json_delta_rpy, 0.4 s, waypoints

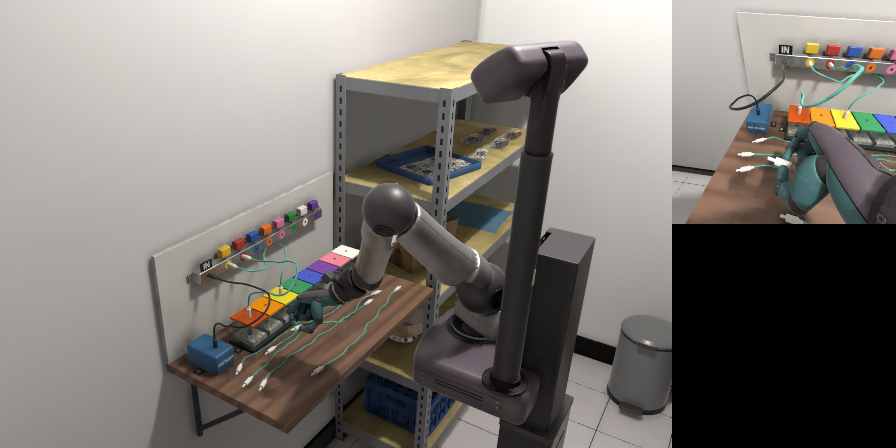R 467 152 988, 13 53 -84, 98 -20 3, 1, tips 18 35 105, 19 56 107, 6 45 62, -11 42 56, -22 42 51. Base. Camera -328 1153 1854, 51 -76 -41, -83 -56 0

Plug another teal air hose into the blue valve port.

{"arm": {"position": {"x": 14.4, "y": -1.7, "z": 120.5}, "rotation": {"roll": 6.2, "pitch": 1.0, "yaw": -11.2}, "grip": 0.00, "thumb": {"thumb_x": 0.4, "thumb_y": 5.3, "thumb_z": -2.7}, "index": {"index_x": 1.1, "index_y": -5.9, "index_z": -3.1}, "middle": {"middle_x": 0.0, "middle_y": -0.3, "middle_z": 0.2}, "ring": {"ring_x": 0.6, "ring_y": -0.9, "ring_z": 0.9}, "little": {"little_x": 0.4, "little_y": 0.0, "little_z": -0.1}}, "base": {"forward": -0.1, "left": 0.9, "turn_left": 0.0}}
